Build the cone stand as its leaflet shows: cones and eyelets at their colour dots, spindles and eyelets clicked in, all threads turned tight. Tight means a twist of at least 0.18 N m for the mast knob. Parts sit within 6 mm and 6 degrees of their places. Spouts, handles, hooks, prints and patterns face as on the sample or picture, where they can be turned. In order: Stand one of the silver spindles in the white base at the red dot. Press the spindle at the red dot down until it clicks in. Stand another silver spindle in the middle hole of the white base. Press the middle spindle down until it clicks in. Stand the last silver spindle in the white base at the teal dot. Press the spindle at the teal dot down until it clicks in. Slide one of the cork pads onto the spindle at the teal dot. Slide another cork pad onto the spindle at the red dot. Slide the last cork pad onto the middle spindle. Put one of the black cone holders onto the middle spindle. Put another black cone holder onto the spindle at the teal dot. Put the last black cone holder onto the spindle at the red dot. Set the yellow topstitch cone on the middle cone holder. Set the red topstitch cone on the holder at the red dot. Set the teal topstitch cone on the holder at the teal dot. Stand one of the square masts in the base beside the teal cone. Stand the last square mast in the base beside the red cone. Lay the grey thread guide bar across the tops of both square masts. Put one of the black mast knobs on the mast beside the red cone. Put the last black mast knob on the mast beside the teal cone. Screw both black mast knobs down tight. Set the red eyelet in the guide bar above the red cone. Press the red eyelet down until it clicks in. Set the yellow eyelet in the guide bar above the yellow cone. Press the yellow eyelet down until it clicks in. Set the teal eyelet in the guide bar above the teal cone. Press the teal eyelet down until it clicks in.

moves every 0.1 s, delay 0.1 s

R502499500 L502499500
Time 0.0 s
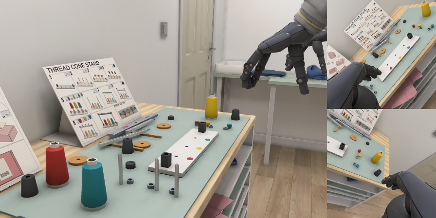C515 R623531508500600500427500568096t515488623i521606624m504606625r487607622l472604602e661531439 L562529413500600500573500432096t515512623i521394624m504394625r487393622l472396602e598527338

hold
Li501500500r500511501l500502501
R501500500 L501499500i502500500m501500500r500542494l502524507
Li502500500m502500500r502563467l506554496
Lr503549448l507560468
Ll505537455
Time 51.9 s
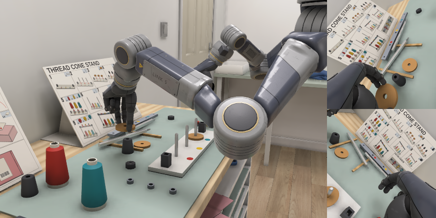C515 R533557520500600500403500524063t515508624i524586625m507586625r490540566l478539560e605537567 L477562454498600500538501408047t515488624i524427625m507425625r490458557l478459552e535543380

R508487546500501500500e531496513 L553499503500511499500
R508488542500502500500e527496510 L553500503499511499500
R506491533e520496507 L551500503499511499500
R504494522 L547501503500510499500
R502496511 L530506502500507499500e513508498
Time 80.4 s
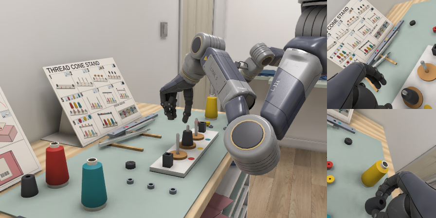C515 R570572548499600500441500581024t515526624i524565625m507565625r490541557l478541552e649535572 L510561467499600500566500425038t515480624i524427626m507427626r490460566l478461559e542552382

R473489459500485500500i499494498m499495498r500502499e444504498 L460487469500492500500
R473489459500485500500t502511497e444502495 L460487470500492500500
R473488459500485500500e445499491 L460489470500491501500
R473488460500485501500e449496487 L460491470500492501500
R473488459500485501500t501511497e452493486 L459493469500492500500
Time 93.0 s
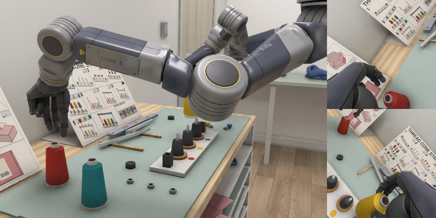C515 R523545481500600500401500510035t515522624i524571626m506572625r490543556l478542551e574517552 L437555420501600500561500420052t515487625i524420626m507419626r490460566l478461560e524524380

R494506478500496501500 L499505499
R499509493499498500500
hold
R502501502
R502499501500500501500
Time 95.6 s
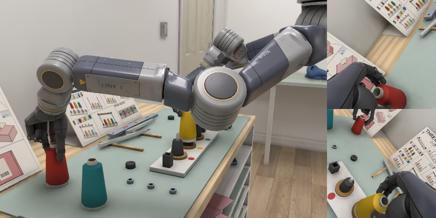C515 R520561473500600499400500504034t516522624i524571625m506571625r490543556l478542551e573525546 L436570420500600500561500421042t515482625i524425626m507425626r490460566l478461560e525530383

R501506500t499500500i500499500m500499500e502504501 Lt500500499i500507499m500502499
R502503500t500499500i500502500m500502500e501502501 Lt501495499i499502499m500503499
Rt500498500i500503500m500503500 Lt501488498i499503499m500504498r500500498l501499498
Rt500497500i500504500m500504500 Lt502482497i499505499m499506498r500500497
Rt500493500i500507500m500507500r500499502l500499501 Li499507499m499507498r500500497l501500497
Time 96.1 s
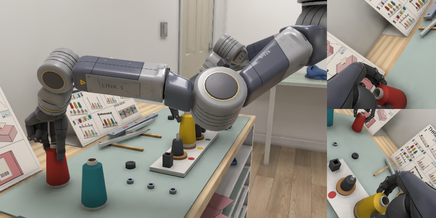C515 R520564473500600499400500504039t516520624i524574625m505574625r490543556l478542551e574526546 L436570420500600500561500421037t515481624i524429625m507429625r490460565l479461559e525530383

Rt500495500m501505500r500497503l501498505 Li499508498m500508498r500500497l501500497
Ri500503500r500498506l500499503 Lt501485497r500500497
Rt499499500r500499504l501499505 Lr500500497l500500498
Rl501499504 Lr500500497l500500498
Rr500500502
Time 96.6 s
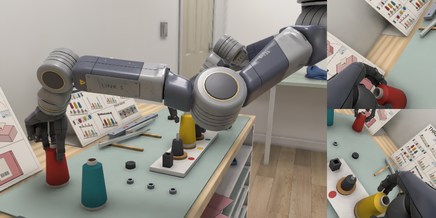C515 R520565473500600499400500504051t516514624i524580625m506580625r490540561l478540555e574527546 L436570420500600500561500421036t515480624i524430625m507429625r490460561l479460555e525530383

Rr500500502l500500502 Lr500499497l500499498
Rr500500502
Rr500500502l500500501
R501497500r500500502 L502497500r499499499l500499499
R501489500 L502490501
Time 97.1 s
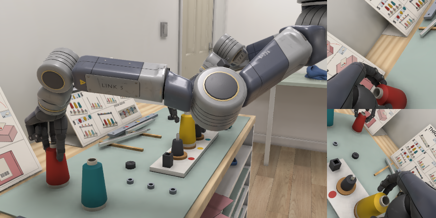C515 R520564473500600499400500504051t515513624i524580625m506580625r490540565l478539559e574526546 L436570420500600500561500421036t515480624i524430625m507429625r490459557l479459552e525530383

R502481502 L503481501
R504475509 L512477505t500485497r500498499l500499499
R505474518500501500500t500504500i500496500m500496500 L522476511e509502487
R508482532500503500500t500505500i500495500m500495500e513493523 L532475516e513506484
R510492544500504500500t500505500i500495500m500495500e523499532 L538473519e514508486
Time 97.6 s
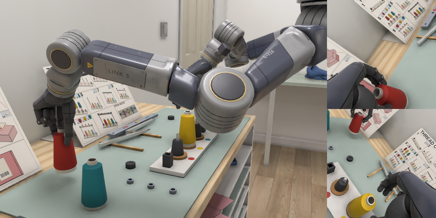C515 R521554478500600499400500505047t515515625i524578625m506577625r490540566l478539559e574523549 L443560423500600500561500421036t514480624i524430625m507429626r490457556l478458551e527529379

R511497548500504500500t500505500i500495500m500496500e530503533 L541473520e513507488
R511498548500504500500t500501500i500499500m500500501e532504531 L542474521e511505490
R511498548501505500500t500504499i499497499m500498499e534503529 L543478521e510506492
R511498548501505499500t500502500i500499500m500498500e536503526 L544483521e509507494
R511497548500504499500t500504500i500498500e538503524 L546488522e509509496
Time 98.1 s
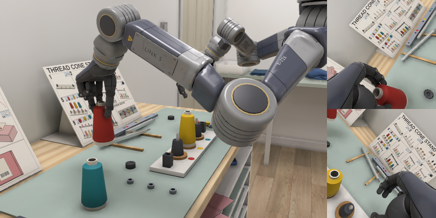C515 R528552505500600499401500514036t515521624i524572625m506573625r490540566l478539559e590523565 L465547433499600500562500421036t514480624i524430625m507429626r490457556l478458551e533533372

R511497548500504500500t501508498i500495499m500496499r500501498l501500498e540503521 L547494523e509511498
R511497549501504500500t500499500i500500501m499500500r500500501l501500500e540502518 L547497523e508512500
R511497548501504500500i500502500m500501500r500500501e539502515 L547499523e507510501
R510497546501504500500t499496501e537502511 L547499523e505509502
R510497542500504500500i500501500e532501508 L547499523t502485497e503508504
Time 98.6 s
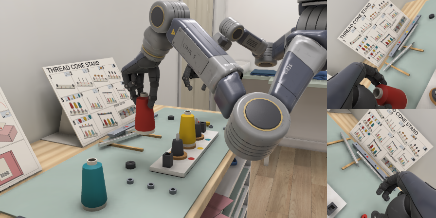C515 R534551531500600500402500521034t515522624i524571625m506571625r490540566l479539559e613525576 L491545445499600500562500421036t514480624i524430625m507429626r490457556l478458551e539539371

R508498532500503500500 L545499522e499506506
R505499522501502500500 L541501520e498505506
R502499510 L527506513
R501499502 L513510506
L504507501
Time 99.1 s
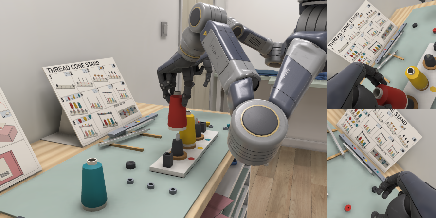C515 R537550544500600500403500525035t515522624i524572626m506572625r490540566l479539559e625525578 L511546454500600500561500421036t515480624i524430625m507429626r490457556l478458551e540543373

hold
hold
hold
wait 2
R501500499 L500500498
hold
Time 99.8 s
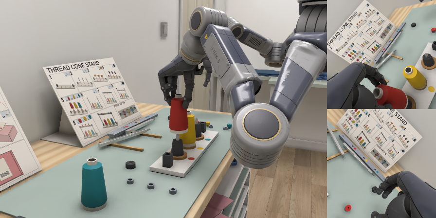C515 R537550544500600500403500525035t515522624i524572626m506572625r490540566l479539559e625525578 L512548454500600500561500421036t515480624i524430625m507429626r490457556l478458551e541544374

hold
hold
L501503500500500501500
L501507500500500502500
L501511500
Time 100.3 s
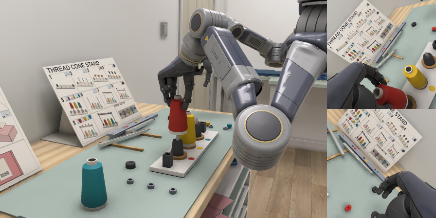C515 R537550544500600500403500525035t515522624i524572626m506572625r490540566l479539559e625525578 L511549454499600500561500421036t515480624i524430625m507429626r490457556l478458551e542545373

L501515500
L501522500
L501526499
L501524499e518512500
L501518500t501488498i499505499m499506498
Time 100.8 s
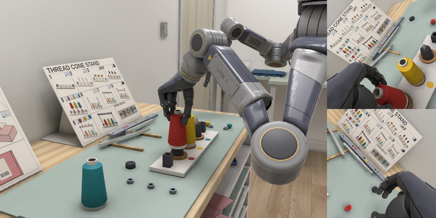C515 R537550544500600500403500525035t515522624i524572626m506572625r490540566l479539559e625525578 L511560454499600500561501421036t515480624i524430625m507429626r490457556l478458551e551552374

L501511500t500496500i500502500m500502500
L501505500t500501500i500499500m500499500
L501502500t500502500i500498500m500498500
L501500499t500503500i500497500m500497500
Lt500504500i500496500m500496500
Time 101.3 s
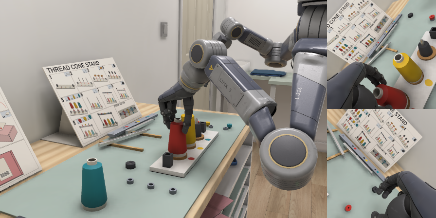C515 R537550544500600500403500525035t515522624i524572626m506572625r490540566l479539559e625525578 L511565454498600500561501421040t514482625i524428626m506427626r490457556l478458551e555555373

Lt500505500i500493500m500493500r500502504l500502503
Lt501503500r500501504l501503505
Lt501501500r500502507l500501503
L501496500r500500504l501501505
L501486500r500500503
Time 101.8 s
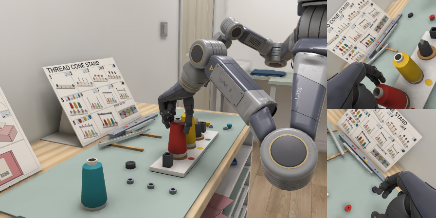C515 R537550544500600500403500525035t515522624i524572626m506572625r490540566l479539559e625525578 L511565454499600500561501421052t515487625i524421626m506420626r490459562l478460555e555555373

L499478497r500500502l501501504
L493474489r500500502
L485477480t500501500i500499500l500500501
L477488469r500501501
L471498460r500501501
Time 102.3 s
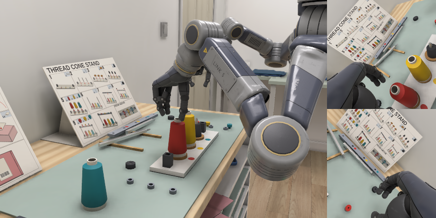C515 R537550544500600500403500525035t515522624i524572626m506572625r490540566l479539559e625525578 L508554450498600500561501421052t515487625i524420626m506419626r490459565l479461559e549549371

L469501458e510493486
L469500458
L468500459500500500500
L469500459
L469500459
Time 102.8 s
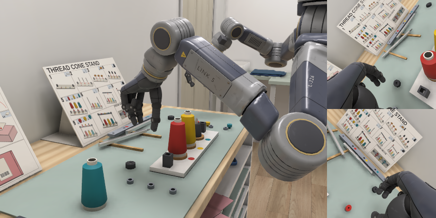C515 R537550543500600500403500525035t515522624i524572626m506572625r490540566l479539559e625525578 L488554426499600500561501421053t515488625i524420626m506419626r490460566l479461560e553546364

L469500459e494486492
L469500459500500500500e492483492
L470499459
L471500461
L475502468
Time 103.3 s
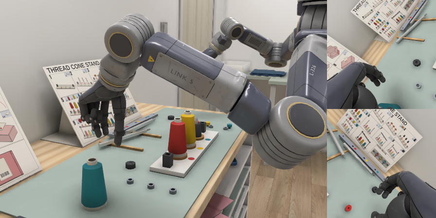C515 R537550543500600500403500525035t515522624i524572626m506572625r490540566l479539559e625525578 L471554406500600501561501421053t515488625i524420626m506419626r490460566l479461560e549538361

L486507481
L495509492
L499505498
hold
hold
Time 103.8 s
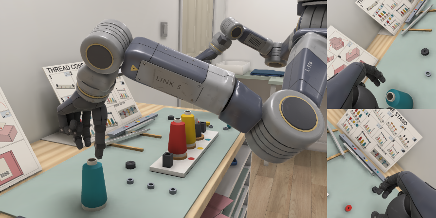C515 R537550543500600500403500525035t515522624i524572626m506572625r490540566l479539559e625525578 L463557396499600500561501421053t515488625i524420626m506419626r490460566l479461560e546536361

hold
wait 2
L502499501
hold
hold
L502507500500500499500
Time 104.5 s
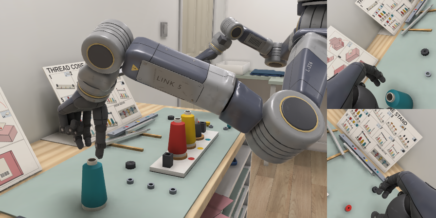C515 R537550543500600500403500525035t515522624i524572626m506572625r490540566l479539559e625525578 L463557396499600500561501421053t515488625i524420626m506419626r490460566l479461560e546536361

L502516500
L502520501
L501519500e504507502
L501516500e504505501
L502513500t500496500i500504500m500505500
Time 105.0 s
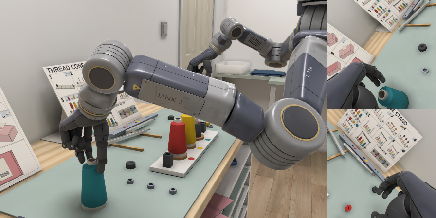C515 R537550543500600500403500525035t515522624i524572626m506572625r490540566l479539559e625525578 L463566396500600500561500421053t515488625i524420626m506419626r490460566l479461560e548540363

L501508500t500495500i500505500m500506500
L501504500t500495500i500505500m500506500
L501501500t500496500i500505500m500506500
Lt500496500i500506500m500506500
Lt500496500i500506500m500503500
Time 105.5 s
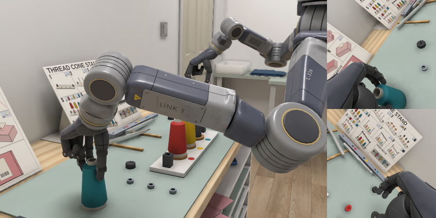C515 R537550543500600500403500525035t515522624i524572626m506572625r490540566l479539559e625525578 L463570396500600500561500421041t515482625i524426626m506427626r490460566l479461560e549541363

Lt500500499i500506500m500501499
Lt500496499i499502499m500504498
Lt500490498i499503499m500506498r500500498l500500498
Lt501487498i499503499m500506499r500500497l501500497
Lr500500497
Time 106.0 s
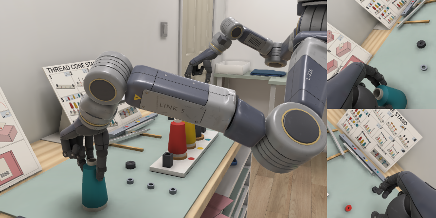C515 R537550543500600500403500525035t515522624i524572626m506572625r490540566l479539559e625525578 L463570396500600500561500421037t515482624i524430625m506429625r490460565l479461558e549541363

L501497501i499504499r500500497l501499497
L501490501r500500497
L502481502r500500497l500500498
L507476509i500505499r500500497l500500498
L514474519500501500500
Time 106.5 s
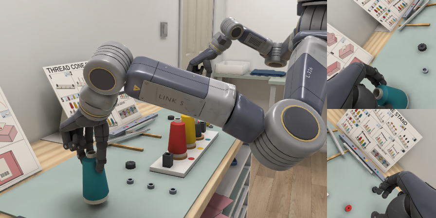C515 R537550543500600500403500525035t515522624i524572626m506572625r490540566l479539559e625525578 L464565397500600500561500421036t515481624i523430625m506429626r490460560l479461554e548540363

L520473528500502500500t500488498i499506499m500507498r500499498l500499498e500496497
L523471535t500486498r500499498l500499498e498495498
L524470537500502500500i499507498m500508497e495495500
L525470537t501485497r499499499l500499499e492494501
L525471537500502500500e489492502
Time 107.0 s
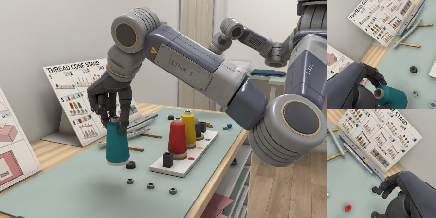C515 R537550543500600500403500525035t515522624i524572626m506572625r490540566l479539559e625525578 L474551412500600500559500419035t515480624i524430625m506430626r490459557l479459552e548538362

L524471537i499506499r500499499e486489503
L525473538501502499500e484488505
L526476539501502499500e482488507
L527481540500502500500r499499499e482490510
L528487542500502500500e481492513
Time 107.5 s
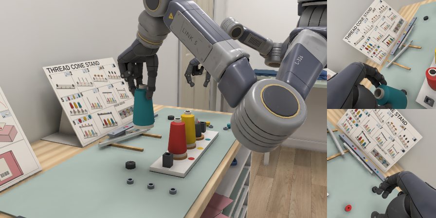C515 R537550543500600500403500525035t515522624i524572626m506572625r490540566l479539559e625525578 L488536432500600500556500417035t515480624i524430625m506430625r490458556l478459551e540532364

L529493543500502500500e481494515
L529497544500502500500e480494518
L529499544501502500500e480494521
L529500544e479493524
L529499544500502500500e477491528
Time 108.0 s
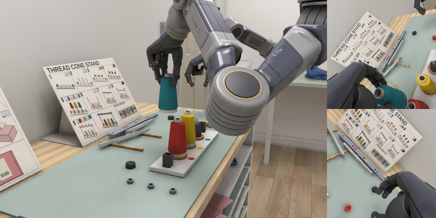C515 R537550544500600500403500525035t515522624i524572626m506572625r490540566l479539559e625525578 L506533458500600500553500415035t515480624i524430625m506430625r489457556l478459551e530528373

L529499543e477490532
L529499543501502500500e478489535
L529500543e480489539
L529500543500502500500e481488541
L527504540500502500500
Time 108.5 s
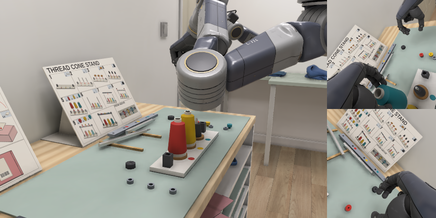C515 R537550544500600500403500525035t515522624i524572626m506572625r490540566l479539559e625525578 L522533482500600500550500413035t515480624i524430625m506430625r489457556l478459551e518522392

L519518528500502500500
L510531514501503500500
L504531503
R500499498 L502522499
L501511499
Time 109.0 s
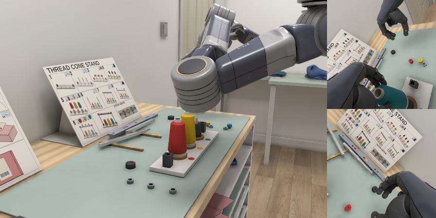C515 R537550544500600500403500525035t515522624i524572626m506572625r490540566l479539559e625525578 L529544493500600500547500412035t515480624i524430625m506430625r489457556l478459551e517526402

hold
hold
hold
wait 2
L500500498
L500500497e500497496
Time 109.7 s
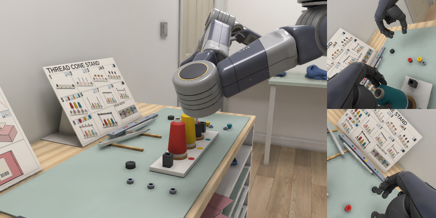C515 R537550544500600500403500525035t515522624i524572626m506572625r490540566l479539559e625525578 L530547493500600500547500412035t515480624i524430625m506430625r489457556l478459551e518529402

hold
hold
hold
L500501500500500499500
L500503501500500498500
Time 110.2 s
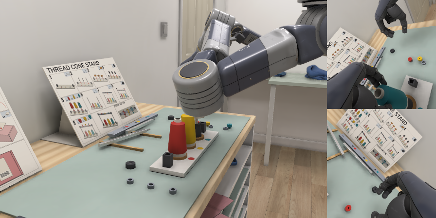C515 R537550544500600500403500525035t515522624i524572626m506572625r490540566l479539559e625525578 L529547492500600500547500412035t515480624i524430625m506430625r489457556l478459551e518528400

L500505500
L501507499
L501512499t502486497m499507498r500499500
L501516500
L501522499
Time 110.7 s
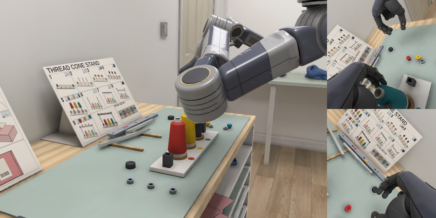C515 R537550544500600500403500525035t515522624i524572626m506572625r490540566l479539559e625525578 L529552493502600500547499412035t516480624i524430625m506430625r490457556l478459551e520531400

L500525499
L500522499
L501516499t500489499i499506499m500505499
L501510499t500496500i500502500m500502500
L501505499t500501500i500499500m500499500
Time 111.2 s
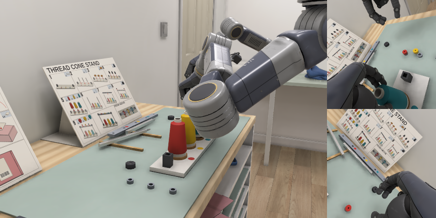C515 R537550544500600500403500525035t515522624i524572626m506572625r490540566l479539559e625525578 L529564492502600500547499412036t516480624i524430625m505429626r490457556l478459551e524538396

Lt500502500i500498500m500498500
Lt500503500i500496500m500496500
Lt500504500i500496500m500496500
Lt500505500i500493500m500493500r500502503l500501501
Lt500502500l501502505
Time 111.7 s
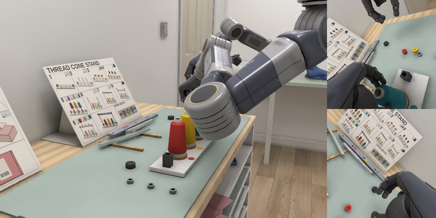C515 R537550544500600500403500525035t515522624i524572626m506572625r490540566l479539559e625525578 L529565492502600500547499412043t516484625i524426626m506426626r490457556l478459551e525539396

R501498499 L501498500r500502507l500501504e498496499
R501492499e499493500 L501492500r500500504l500501503e498490499
R501484499e499485500 L501484499m501500500r500500503l500500502e500484499
R501478499e499479500 L501478499t499500500r500500502e500479499
R501476499e499478500 L501477499r500500502l501500502e500478499
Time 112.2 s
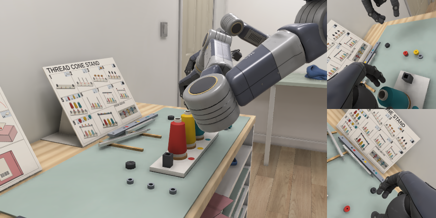C515 R537545544500600500403500525035t515522624i524572626m506572625r490540566l479539559e625522578 L529560493502600500547499412051t516486625i524421626m506420626r490459563l478461556e524534396

R501479499e499479500 L501479499r500500502e501479499
R501485500e500485500 L501485500r500500502l501500502e501485499
Le500494499
Lr500501501
R500500499
